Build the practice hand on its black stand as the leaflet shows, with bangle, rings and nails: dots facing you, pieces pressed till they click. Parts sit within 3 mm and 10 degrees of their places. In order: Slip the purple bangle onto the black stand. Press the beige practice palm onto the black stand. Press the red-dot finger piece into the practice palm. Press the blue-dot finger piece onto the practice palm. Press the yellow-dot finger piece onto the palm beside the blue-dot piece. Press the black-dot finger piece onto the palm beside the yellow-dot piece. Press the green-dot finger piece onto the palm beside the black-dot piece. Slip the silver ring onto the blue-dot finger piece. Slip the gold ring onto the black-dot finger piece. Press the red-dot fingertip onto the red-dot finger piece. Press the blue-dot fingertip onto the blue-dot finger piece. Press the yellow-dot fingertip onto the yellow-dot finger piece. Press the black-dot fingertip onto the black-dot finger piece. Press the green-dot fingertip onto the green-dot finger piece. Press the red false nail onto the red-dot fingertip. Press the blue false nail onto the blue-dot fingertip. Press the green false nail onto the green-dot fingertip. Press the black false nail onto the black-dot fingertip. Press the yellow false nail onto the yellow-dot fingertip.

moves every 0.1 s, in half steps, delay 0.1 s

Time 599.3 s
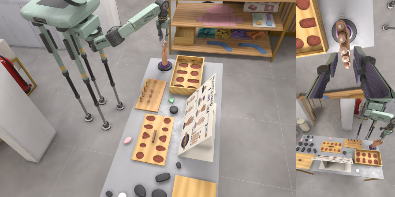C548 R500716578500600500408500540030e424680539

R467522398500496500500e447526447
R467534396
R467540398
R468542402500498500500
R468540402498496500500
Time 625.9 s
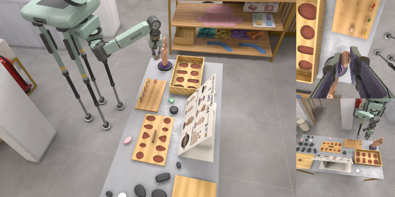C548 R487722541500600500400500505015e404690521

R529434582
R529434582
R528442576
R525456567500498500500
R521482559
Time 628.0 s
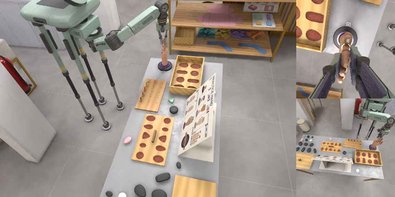C548 R499717573500600500400500504015e423684535

R500522500
R500526500
R500528500
R500522500
R500520500
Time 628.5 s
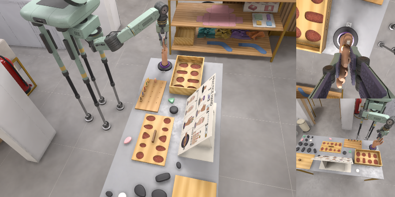C548 R499719573501600500400501504015e422685534

R502514500
R500506500
R500500500
R500498500
R500496500502500500500
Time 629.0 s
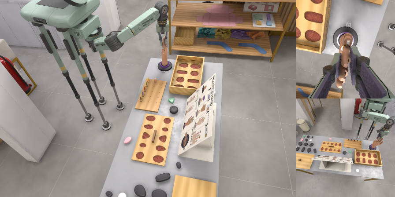C548 R500719573501600500400501504015e422685534

hold
hold
hold
R500500500
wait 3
R500500500500500500510
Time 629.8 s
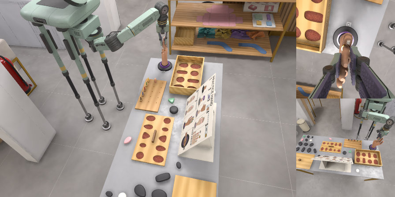C548 R500719573501600501400501504015e422685534

R500500500500500500508
hold
hold
R500492500
R500470500
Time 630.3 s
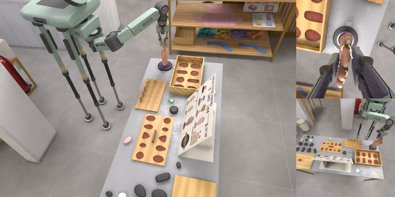C548 R500719573501600501400501504024e422685534

R500450500
R498438498
R494440489
R487454474
R482478459498502500506
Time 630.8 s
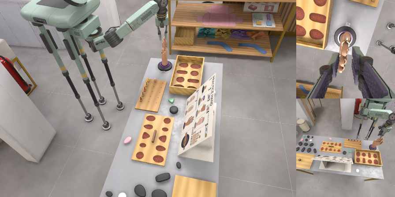C548 R499706572501600501400501504024e422680538

R479510451
R478542447
R477570441
R475584442
R475590442500502500500e460552448
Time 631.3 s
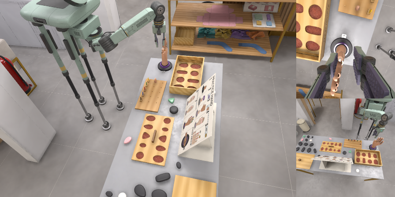C548 R493714558501600500400501505030e414683530

R475592440
R475590440
R473588440
R473590440500502500500
R472592438
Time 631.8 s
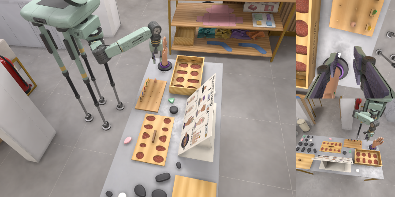C548 R486738543501600500400501506030e403696518

R475588442
R478582449
R486566468
R493542485
R497520496
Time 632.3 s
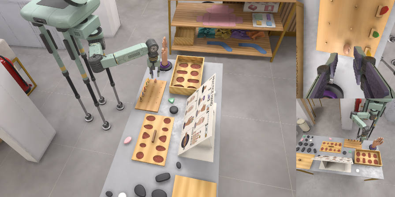C548 R481758531501600500400501506030e393707512

R500506498
hold
hold
R498518502
R498538502500498500500
R498546500
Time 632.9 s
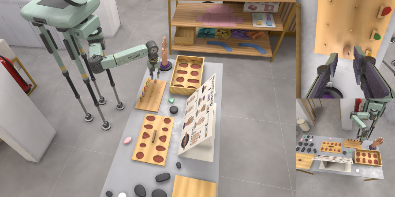C548 R481761530501600500400501506030e392708511

R500540498
R500524500
hold
hold
R498500500500500500470
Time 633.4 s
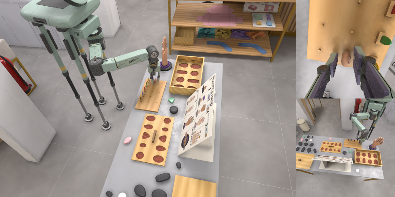C548 R481769530501600500400501505030e392712510

hold
R500500500
hold
hold
hold
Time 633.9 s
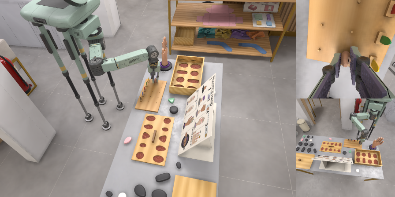C548 R481769530501600500400501505016e392712510

hold
hold
hold
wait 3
R500476500e504498501
R500452502e503484504
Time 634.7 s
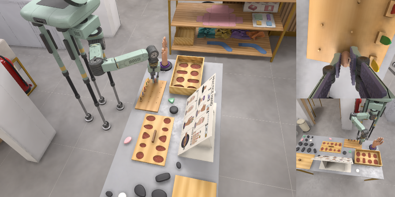C548 R481769530501600500400501505016e392712510

R506432513
R513422526
R519414539
R521406547
R522400551
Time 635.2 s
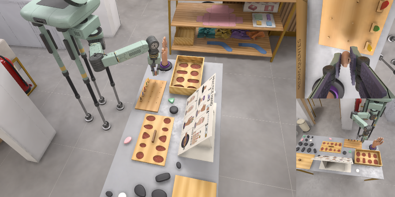C548 R483752535501600500400501505015e396704513

R521402549
R523404549500498502500
R523406549
R523404549
R521404549e540460541
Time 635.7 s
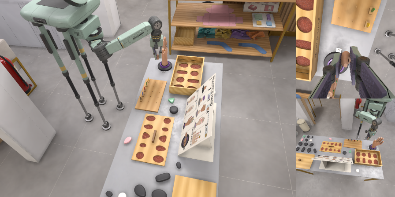C548 R489726548500600500400500505015e406690522

R521406547e541460545
R521416547500498500500
R523442545
R523472545
R520506541
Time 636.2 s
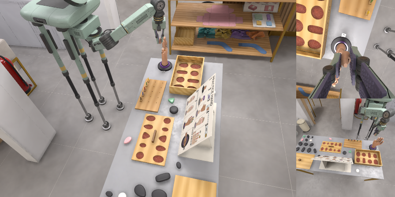C548 R494704560500600500400500503016e416680533

R516534534
R510556519
R503564508
R500558500
R500546498
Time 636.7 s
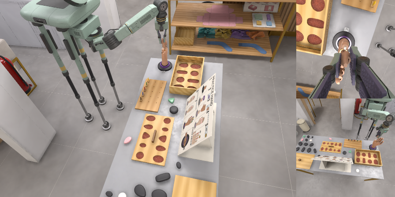C548 R498713567500600500400500504016e420682534

R500528500
hold
hold
hold
R502504500500500498500
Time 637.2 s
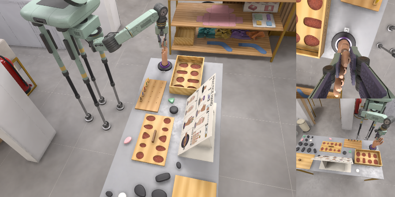C548 R498719567500600500400500504016e419685532

R504508499
R504512497500500498500
R502514500
R500518500
R500522500
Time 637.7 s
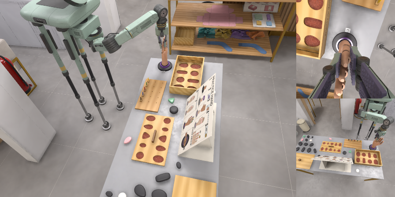C548 R498721567501600500400501504016e419686531

R500524498
R502528498
hold
hold
R502512500
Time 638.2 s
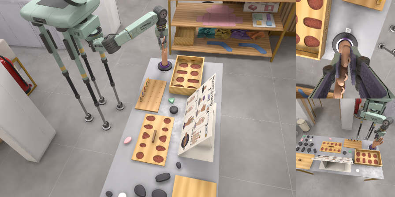C548 R498723567502600500400502504015e419687530

R502504500
R500500500
R500496500
hold
hold
R500500500
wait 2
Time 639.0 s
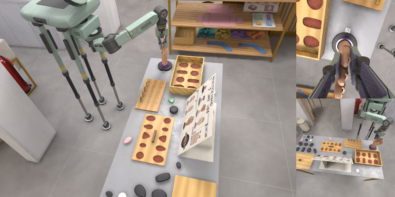C548 R498723567501600500400501504016e419687530

hold
R500500500500500500510
R500500500500500500508
hold
hold
R500490500
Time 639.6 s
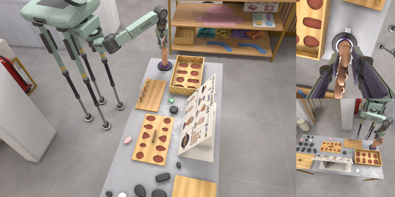C548 R498723567501600500400501504024e419687530

R500468500
R500446500
R500434500
R497434494
R486444480
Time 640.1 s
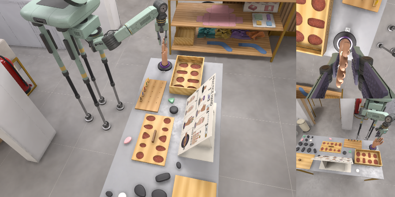C548 R498711567501600500400501504024e419682534

R477464464500502500492
R469496451500506500500
R463528444500508500500
R459556434500508502500
R454570425500510502500
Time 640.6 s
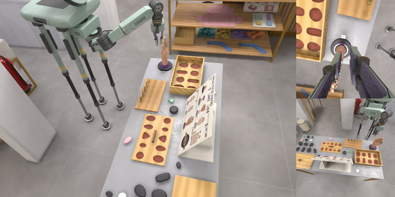C548 R491709556502600500400502507016e412680530

R451576424500510502500e435546447
R452576426500510500500
R451576424500512500500
R451576424500512500500
R451576422500512502500
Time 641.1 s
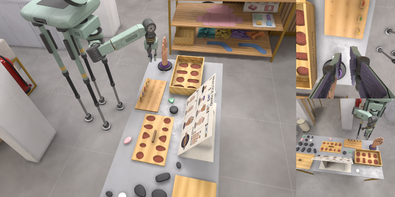C548 R478729536501600500402501517016e395691517

R452576426500510502500
R451576424500510502500
R452576426500508500500
R455574431500506500500e446548484
R463570444500504500500
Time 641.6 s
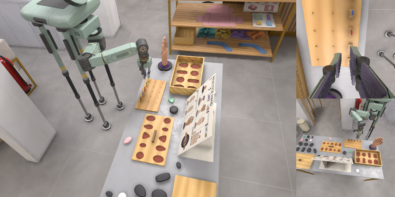C548 R466749517501600501403500525016e378702511

R477560464
R491542485
R497522496498500500500
hold
hold
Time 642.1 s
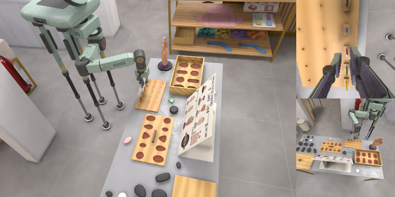C548 R462760510501600500404500527016e372710509

hold
R498510502
R496522503500498500500
R496526501
R498522500
R500512500
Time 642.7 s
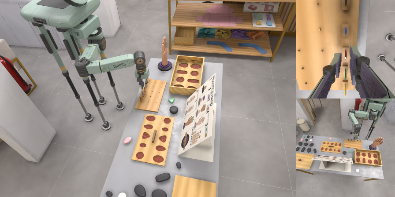C548 R461764511500600500403500526016e371711508

hold
hold
R500500500500500500484
hold
hold
hold
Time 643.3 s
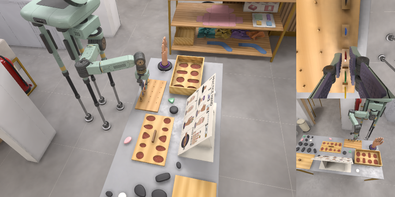C548 R461765511501600500403500526012e371712508

hold
hold
hold
hold
hold
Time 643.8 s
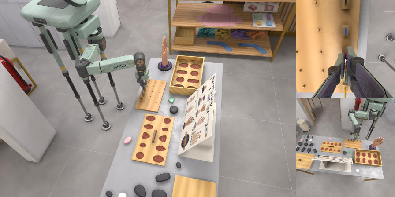C548 R461765511501600500403500526002e371712508

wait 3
R500476502
R501450506
R504432522
R510432543
R517436568
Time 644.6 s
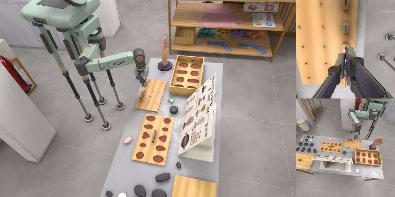C548 R461759512501600500403501526002e371708509

R522442587
R526442597500500502500e549462513
R530442598e556462516
R534442595502498502500e561462519
R536442593502498502500e564462525
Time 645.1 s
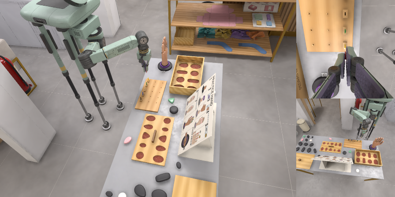C548 R467741534500600499403500526002e381697513

R540440594
R542442594
R545442591
R549442591502500502500
R553442588
